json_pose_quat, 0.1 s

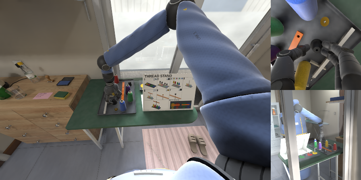R 682 62 39, -1 0 -100, -37 93 1, 36, tips 0 -30 176, 15 29 178, -15 29 178. Base. Camera 139 -19 637, 72 -14 -68, -19 -98 0
{"arm": {"position": [0.682, 0.062, 0.039], "rotation": [0.004, 0.188, -0.982, -0.003], "gripper": 0.036, "thumb": [0.000, -0.030, 0.176], "index": [0.015, 0.029, 0.178], "middle": [-0.015, 0.029, 0.178]}, "base": [0.000, 0.000, 0.000]}

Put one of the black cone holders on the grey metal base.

{"arm": {"gripper": 0.029, "thumb": [0.000, -0.027, 0.176], "index": [0.015, 0.025, 0.178], "middle": [-0.015, 0.025, 0.178]}}
